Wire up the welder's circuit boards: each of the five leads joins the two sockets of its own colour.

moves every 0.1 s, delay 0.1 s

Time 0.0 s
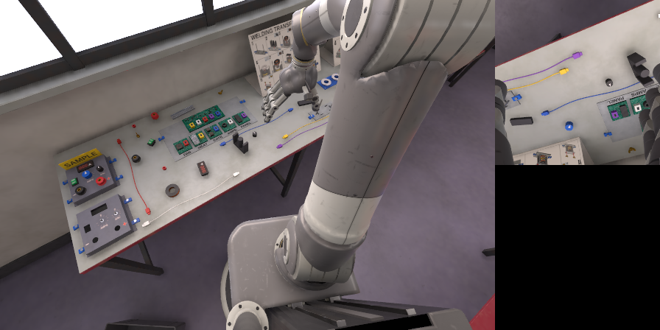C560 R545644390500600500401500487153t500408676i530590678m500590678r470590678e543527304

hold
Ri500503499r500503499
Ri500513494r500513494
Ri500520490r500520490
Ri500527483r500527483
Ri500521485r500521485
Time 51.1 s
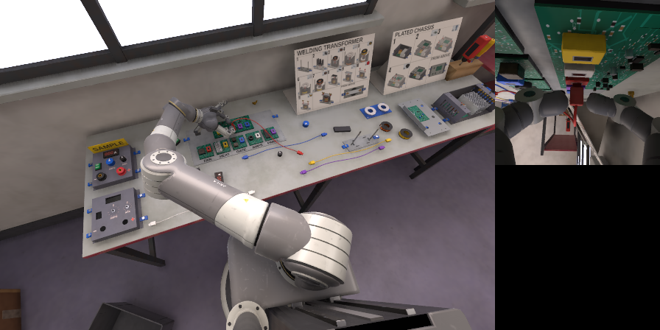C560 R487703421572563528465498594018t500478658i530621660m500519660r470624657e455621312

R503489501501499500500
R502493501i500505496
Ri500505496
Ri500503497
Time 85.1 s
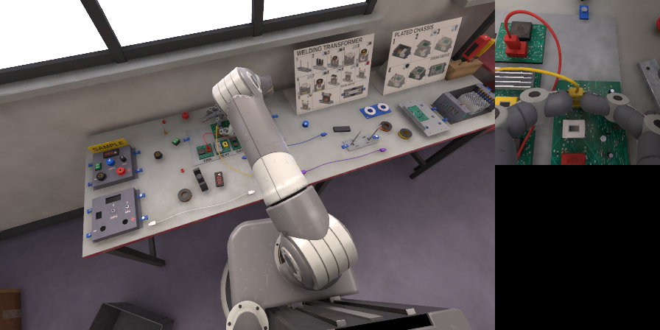C560 R472703417430569480470497595007t500483658i530595676m500513661r470595676e500596355

R498508499
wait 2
R499505499t500524483m500463470
R500502500t500523484m500464472
R500499500m500465473
R500497500t500522485m500466474
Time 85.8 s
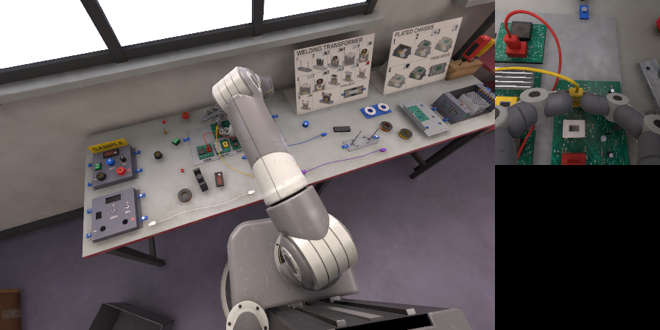C560 R473703417430569480470497595007t500483659i530595676m500513661r470595676e501596354

R500497500500500501500t500521486i500499501m500468476r500499501
Rt500518488i500496502m500472480r500496502
R500500500t500515491i500492503m500477485r500492503
R500502500t500512493i500494502m500482489r500494502
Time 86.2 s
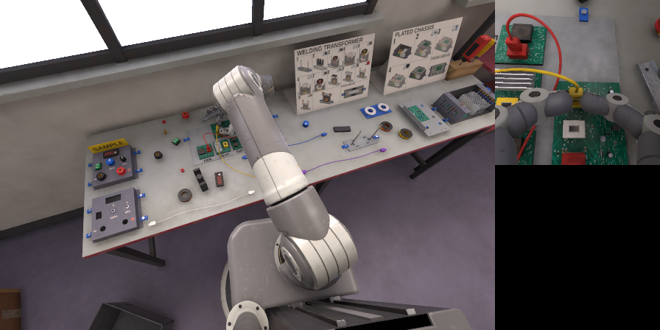C560 R473702417430568480470497596007t500483659i530592677m500513661r470592677e501595354

R500503499t500511493i500499500r500499500
R500504500i500504499r500504499
Rt500513492i500505498m500480487r500505498
Rt500515491m500477485
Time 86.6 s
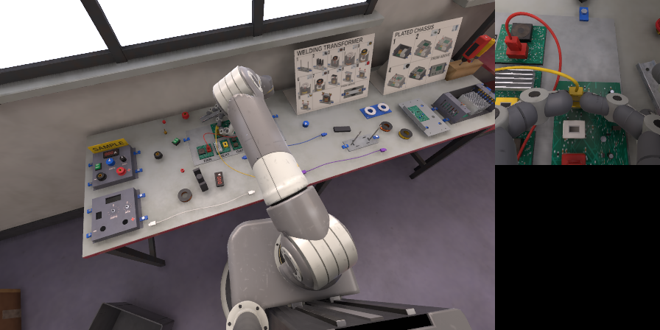C560 R473703417430568480470497595007t500482659i530591678m500513661r470591678e501596355

Rt500517489i500502499m500474482r500502499
Rt500519488m500471479r500502499
Rt500521486m500468475
R501503500498500503500i500501500
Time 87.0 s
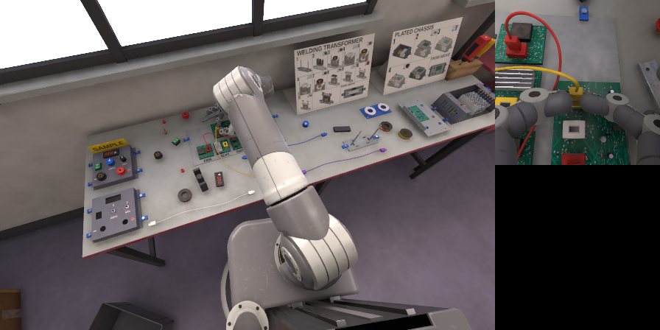C560 R473703417430568480470497595007t500483659i530593677m500513661r470594676e501596355

R501503500497500506500
R501503500498500505500
hold
hold
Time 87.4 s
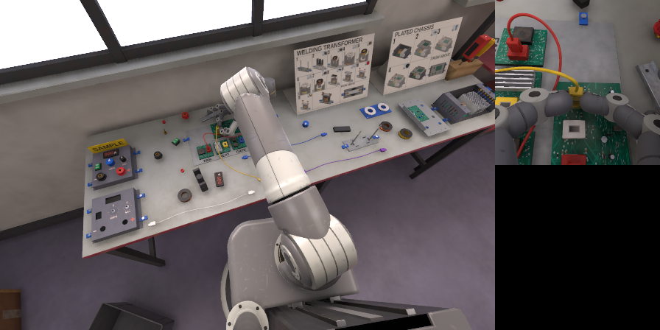C560 R473703417426563478470498596007t500483659i530594677m500513661r470594676e505598357

R499504500t500525482m500463469
R498505500m500462468
R498506499t500526481
R498507499
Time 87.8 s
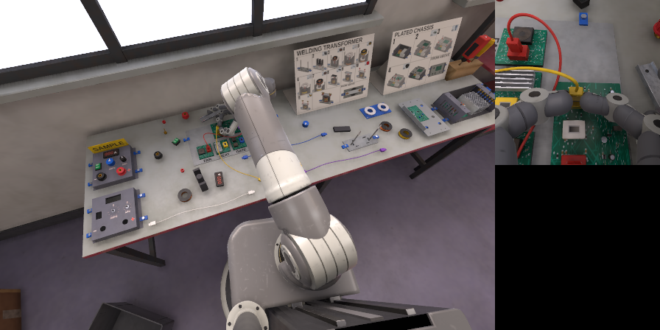C560 R473703417426563478470498595007t500483659i530594677m500513661r470594676e505598357

R498508500
hold
hold
R499505500t500525482m500463469
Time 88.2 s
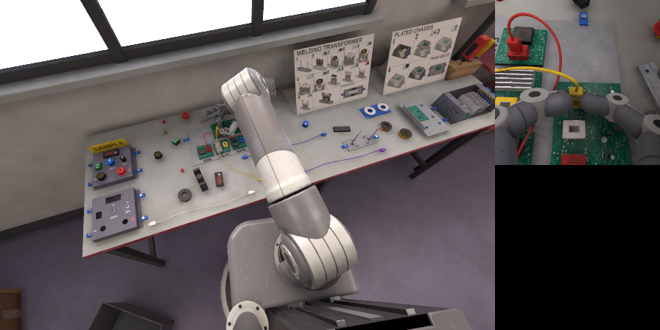C560 R473703417426563478470498595007t500483659i530594677m500513661r470594676e505598357

R499502500t500524483m500464471
R500501499
Rt500523484m500465472
Rm500466473
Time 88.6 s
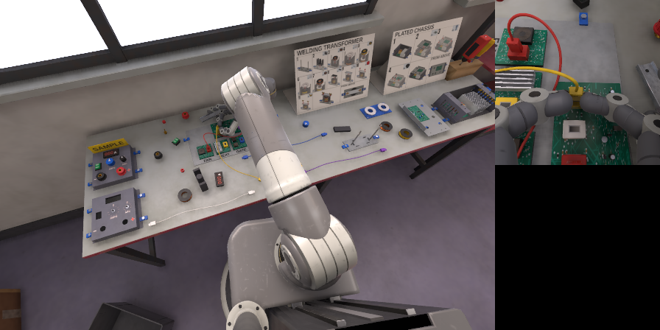C560 R473703417426563479471498596007t500483659i530594677m500513661r470594676e505598357

hold
Rm500466474
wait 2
R499503499t500525482m500463469
R498505499t500525481m500462468
R498507500
R498508500
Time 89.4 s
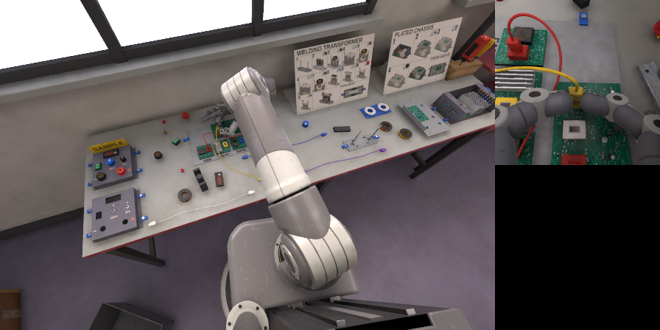C560 R473703417426563479470498595007t500483659i530594677m500513661r470594676e505598357

R498508499
R498509499
hold
R497509499
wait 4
R497510499
hold
hold
hold
R497511499
hold
hold
hold
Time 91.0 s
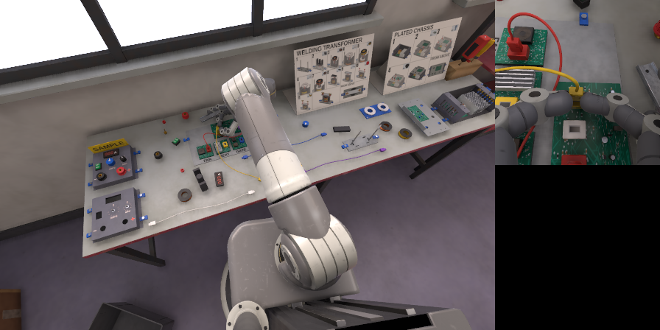C560 R473703417425563479470497595007t500483659i530594677m500513661r470594676e505598358

hold
R497512498
hold
R496511499
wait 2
